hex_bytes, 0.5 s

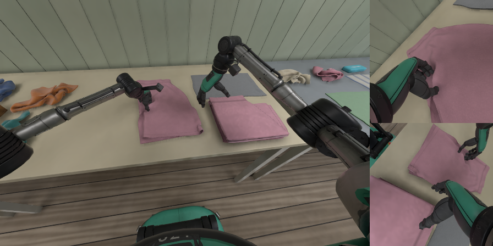R 145 368 438, 45 89 3, -89 45 -5, 96, tips 15 -12 123, 21 106 124, 4 107 125, -13 107 122, -28 104 102. L -181 446 479, 0 100 1, 6 1 -100, 39, tips 15 -20 124, 21 -74 125, 4 -73 125, -13 -68 122, -28 -70 109. Base. Head -8 42. Camera 464, 2 77 63, 100 -2 0

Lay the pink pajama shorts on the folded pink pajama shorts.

79D8B67B97548B193E29880089B8137FE75C80D7FF74C80180176B7FF80078F8377F38047A780080080098E7FB80E8098008008008007ED7FF8007BE8007FF7BE800800800800800800
